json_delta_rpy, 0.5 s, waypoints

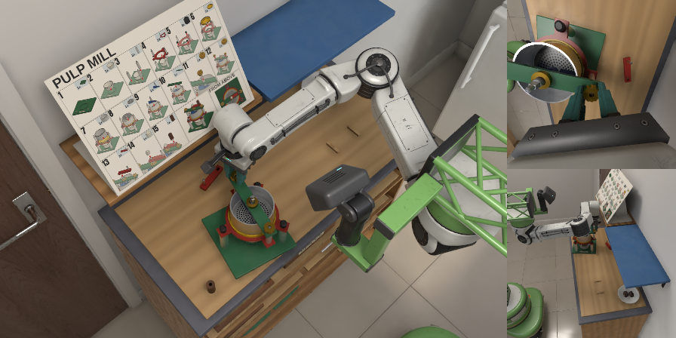R 805 182 206, -1 1 -100, 98 20 0, 27. Base. Camera 259 621 1359, 39 -36 -85, -67 -74 0

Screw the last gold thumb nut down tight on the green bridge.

{"arm": {"position": {"x": -0.3, "y": -0.4, "z": 0.7}, "rotation": {"roll": 0.0, "pitch": 0.0, "yaw": 0.1}, "grip": 0.41}, "base": {"forward": 0.0, "left": -0.1, "turn_left": 0.0}}
